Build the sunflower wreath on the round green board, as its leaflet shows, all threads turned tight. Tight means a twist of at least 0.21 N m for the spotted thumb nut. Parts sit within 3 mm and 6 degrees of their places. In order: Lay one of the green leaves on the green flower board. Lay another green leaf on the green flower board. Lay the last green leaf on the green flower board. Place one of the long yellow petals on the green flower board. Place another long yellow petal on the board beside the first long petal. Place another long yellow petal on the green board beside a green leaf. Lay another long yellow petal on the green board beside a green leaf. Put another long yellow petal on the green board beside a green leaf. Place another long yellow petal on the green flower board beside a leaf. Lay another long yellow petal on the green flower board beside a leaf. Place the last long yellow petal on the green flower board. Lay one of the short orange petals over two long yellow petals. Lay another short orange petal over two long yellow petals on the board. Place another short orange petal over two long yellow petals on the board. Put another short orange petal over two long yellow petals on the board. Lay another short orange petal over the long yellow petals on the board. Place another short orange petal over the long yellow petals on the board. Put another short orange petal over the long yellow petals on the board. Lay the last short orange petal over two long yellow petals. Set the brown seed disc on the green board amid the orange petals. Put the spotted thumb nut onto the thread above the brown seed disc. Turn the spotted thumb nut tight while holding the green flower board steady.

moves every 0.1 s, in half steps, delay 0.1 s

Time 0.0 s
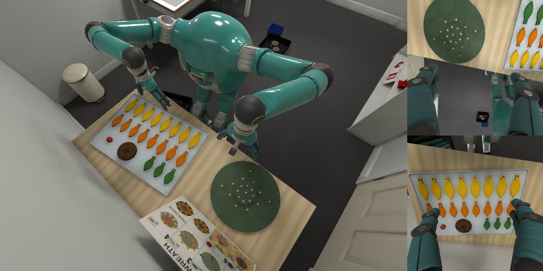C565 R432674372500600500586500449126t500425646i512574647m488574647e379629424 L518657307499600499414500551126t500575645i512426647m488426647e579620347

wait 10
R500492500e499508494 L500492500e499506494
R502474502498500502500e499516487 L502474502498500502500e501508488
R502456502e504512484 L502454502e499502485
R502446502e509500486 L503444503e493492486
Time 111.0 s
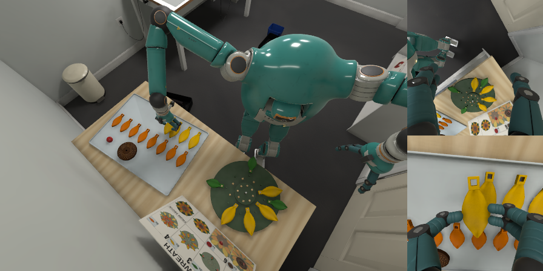C565 R442722361500600500594500466040t500472630i512528630m488529630e452613416 L615665288500600500513500401126t500575645i512426647m488426647e687613304

R609502410500408498500
R610500412500408498500
R616502416500406498500
R617502418500406498500
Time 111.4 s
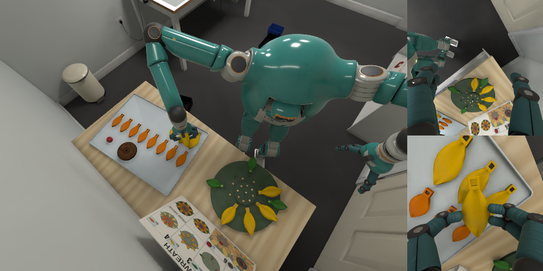C565 R465721342500600500594500533040t500472630i512528630m488529630e444621401 L614665288500600500513500401126t500575645i512426647m488426647e687613304

R620500425500406500500e490554375
R621500429498406500500e504548366
R626500432498406498500
R629502439500406498500
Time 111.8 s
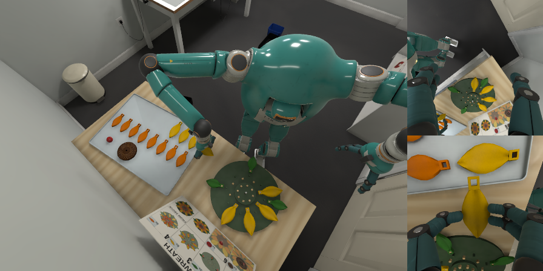C565 R491721326499600500551500586040t500472630i512528630m488529630e442632374 L614665288500600500513500401126t500575645i512426647m488426647e687613304

R630502444500406500500
R631502448500406500500e573534361
R634508451500406498500e588528366
R631516456500410498500e597528383
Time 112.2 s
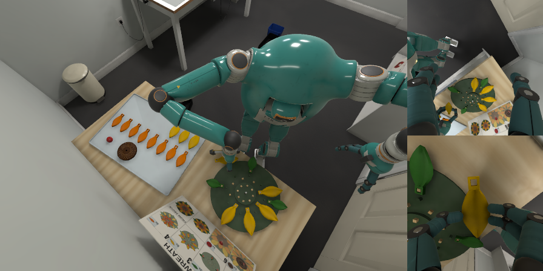C565 R515721315500600500491500600040t500472630i512528630m488529630e453642343 L614665288500600500513500401126t500575645i512426647m488426647e687613304

R619522464498420500500
R604520468498430500500
R575522478500458500500
R548518486
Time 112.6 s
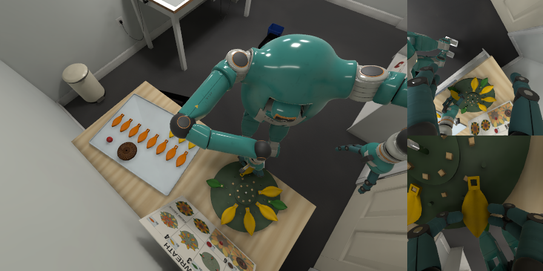C565 R544725305499600500430500571040t500472630i512528630m488529630e473648321 L615665288500600500513500401126t500575645i512426647m488426647e687613304

R524514493500498498500
R506510499
R500504500
hold
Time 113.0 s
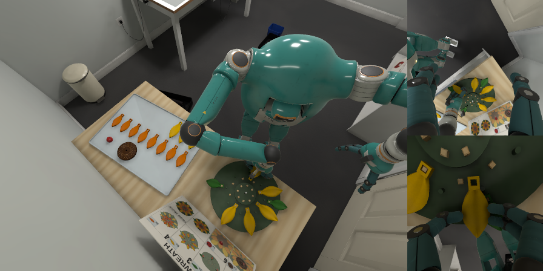C565 R551728303500600500425499566040t500472630i512528630m488529630e479651318 L615665288500600500513500401126t500575645i512426647m488426647e687613304

R500500500498500500500
hold
hold
hold
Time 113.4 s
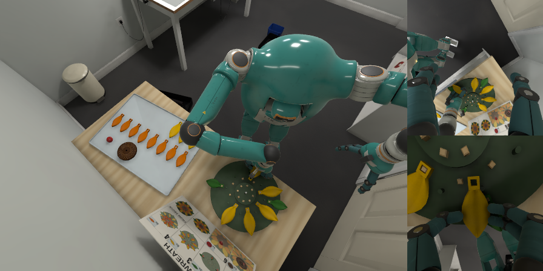C565 R551728303500600500425500566040t500472630i512528630m488529630e479651318 L615665288500600500513500401126t500575645i512426647m488426647e687613304

R510500490503500497500
R519498482505498495500
R519500480507496495500
R514502485505498495500
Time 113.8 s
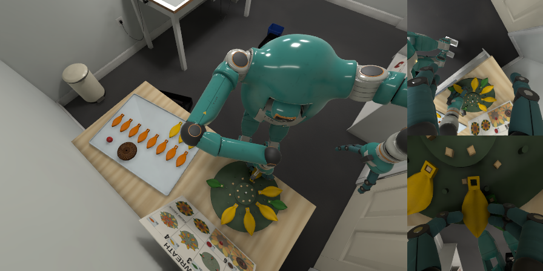C565 R553728302502600502425500566040t500472630i512528630m488529630e480652317 L614665288500600500513500401126t500575645i512426647m488426647e687613304

R510506494
R502510500
R498510502
R496508499
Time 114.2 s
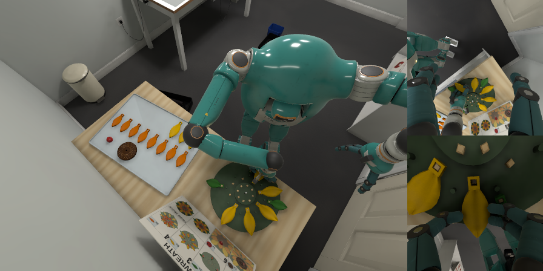C565 R555729300504600504424500565040t500472630i512528630m488529630e482653316 L615665288500600500513500401126t500575645i512426647m488426647e687613304

R498506498
R502504498
R502504500
R500506502
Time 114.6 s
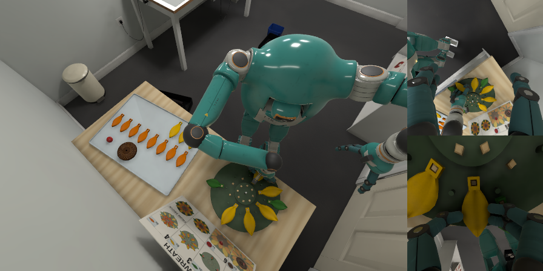C565 R555731300504600504424500565040t500472630i512528630m488529630e482654317 L615665288500600500513500401126t500575645i512426647m488426647e687613304

hold
hold
R500500500t500502499i500499500m500499500
Rt500501500i500500501m500500501
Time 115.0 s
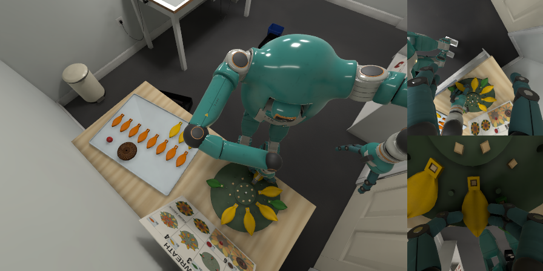C565 R555731300504600504424500565040t500472630i512528630m488529630e482654317 L615665288500600500513500401126t500575645i512426647m488426647e687613304

Rt500498500i500502500m500502500
Rt500497500i500503500m500503500
Rt500496500i500504500m500504501
Rm500502501
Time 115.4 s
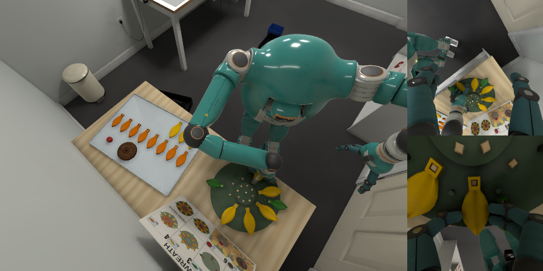C565 R555731300504600504424500565043t500470630i512529630m488531631e482654316 L615665288500600500513500401126t500575645i512426647m488426647e687613304

Ri500503501
R500498502t500499501i500504502
R500486502495500505500
R498472502492500508500i500504502
R487458505t500499501e492462500
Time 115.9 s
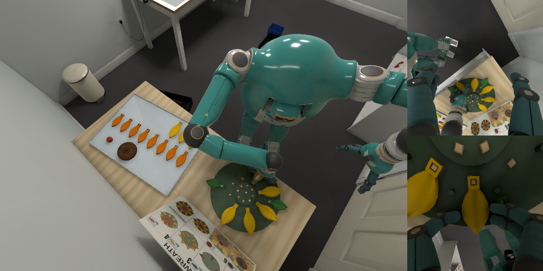C565 R554730300502600503424500565048t500467630i512532632m488532632e482653316 L614665288500600500513500401126t500575645i512426647m488426647e687613304

R467450509498506502500i500499500
R430456519500536500500
R397470530500568500500i500499500
R376484539500590500500
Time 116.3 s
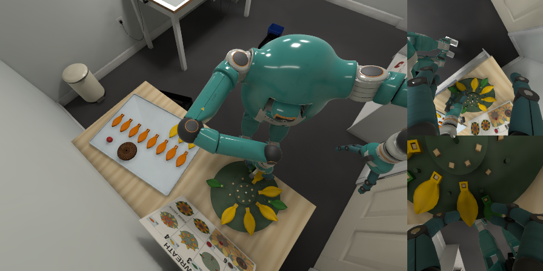C565 R549721301500600500427500568050t500466631i512533632m488532632e475646320 L615665288500600500513500401126t500575645i512426647m488426647e687614304

R367494545500600500500
R364498549502604500500e404472624
R362500555502606500500e420464634
R365500561500608502500e432460644
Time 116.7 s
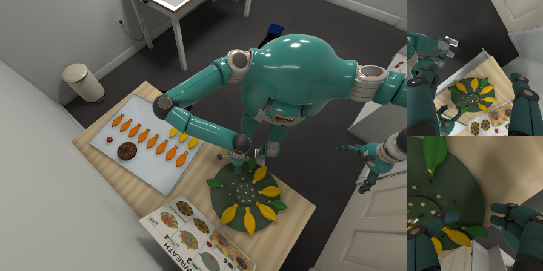C565 R519718311500600500495500600049t500466631i512533632m488532632e453641343 L614665288500600500513500401126t500575645i512426647m488426647e687613304

R370502567500606502500e450460648
R371500571500606500500e468454651
R376498576502606500500
R378500583502606500500
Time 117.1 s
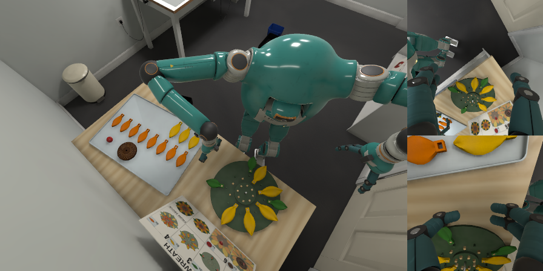C565 R491719325500600499568500573049t500466631i512533632m488532632e442632375 L614665288500600500513500401126t500575645i512426647m488426647e687613304

R381500588500606502500
R386506593500604502500
R392514594500600500500e536454594
R404518587500592500500e533468571
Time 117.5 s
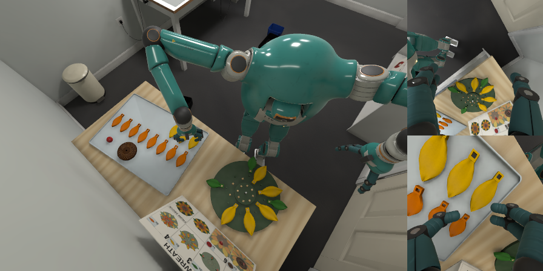C565 R466719343500600500600500504049t500466631i512533632m488532632e445619403 L615665288500600500513500401126t500575645i512426647m488426647e687613304

R417520575502576502500e526478549
R440520558502546502500
R460518538500520500500
R479514518
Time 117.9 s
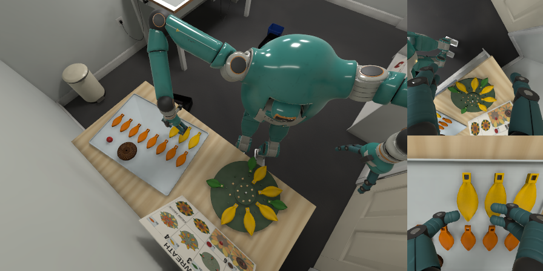C565 R448724359500600500587500451050t500466631i512533632m488532632e451614414 L614665288500600500513500401126t500575645i512426647m488426647e687614304

R495508505
R500504500
hold
hold
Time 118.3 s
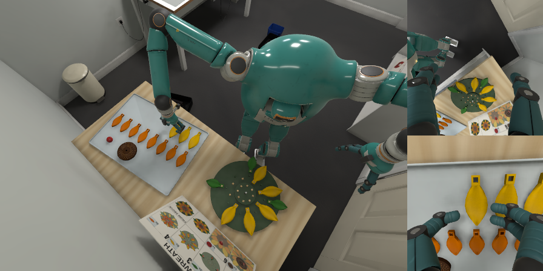C565 R445726362500600500586500449050t500466631i512533632m488532632e451614414 L615665288500600500513500401126t500575645i512426647m488426647e687613304

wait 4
R500500498
hold
hold
hold
R502512500500502500500
R504524499500504500500
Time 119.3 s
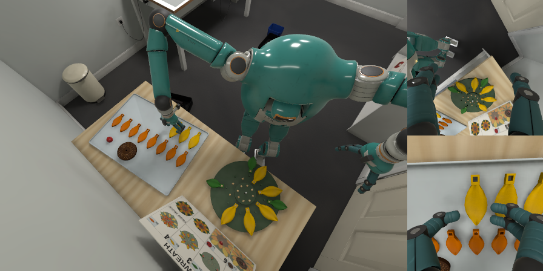C565 R446726361500600500586500449050t500466631i512533632m488532632e451614414 L615665288500600500513500401126t500575645i512426647m488426647e687613304

R502530498
R500528498500502500500
R500526500
R500522502
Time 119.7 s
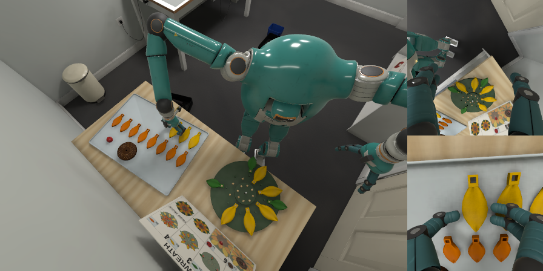C565 R446731361501600500585499447049t500466631i512533632m488532632e449616410 L614665288500600500513500401126t500575645i512426647m488426647e687613304

R500514500
Rm500501501
hold
Ri500501500
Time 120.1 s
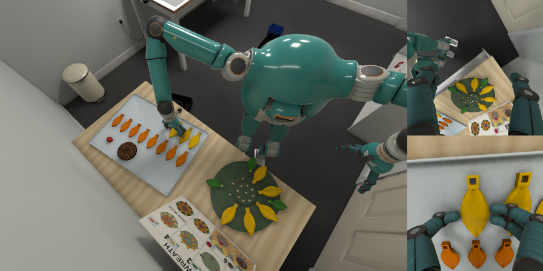C565 R446734361501600500585499447049t500466631i512532632m488532632e448617409 L615665288500600500513500401126t500575645i512426647m488426647e687613304

hold
Rt500503499i500497499m500497499
Rt500505499i500495499m500495499
hold
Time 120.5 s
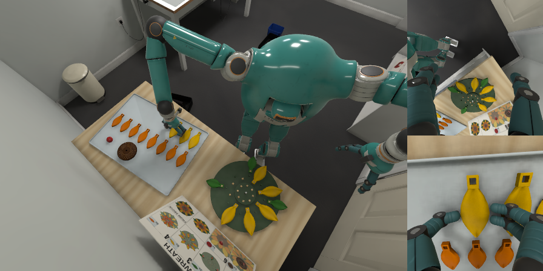C565 R446734361501600499585499447047t500467630i512531631m488531631e448617409 L615665288500600500513500401126t500575645i512426647m488426647e687613304

Rt500499500i500495500m500498500
Rt500501499i500496499m500496499
Rt500504498i500495499m500495499
hold
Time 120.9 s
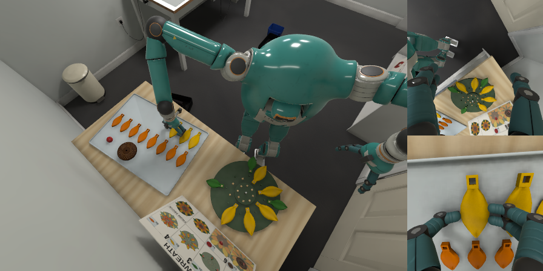C565 R446734361501600500585499447043t500468630i512528631m488529631e448617409 L615665288500600500513500401126t500575645i512426647m488426647e687613304

Ri500497499
hold
hold
R500488500
R502474498
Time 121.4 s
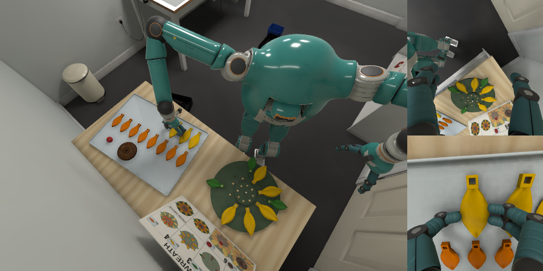C565 R446734361501600500585499447041t500470629i512527631m488528631e448617409 L615665288500600500513500401126t500575645i512426647m488426647e687613304

R511458488
R526452475500494500500
R550454452500474500500
R573464431502452500500
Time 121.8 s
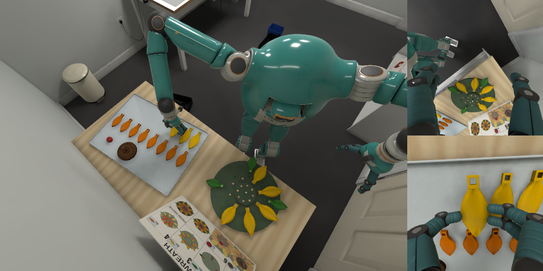C565 R450725358500600500587500450040t500470629i512527630m488527630e450614412 L615665288500600500513500401126t500575645i512426647m488426647e687613304

R591480416502428500500
R600494412500408500500
R599500418500398498500
R593500427500392498500
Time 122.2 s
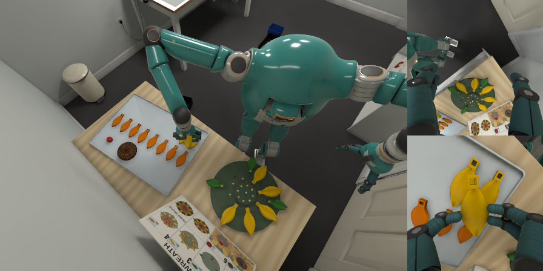C565 R470721340500600500600500506040t500470629i512527630m488527630e445621401 L614665288500600500513500401126t500575645i512426647m488426647e687613304

R584500437500392498500e489542403
R580500445500392498500
R573500449498392500500
R569502456498392500500
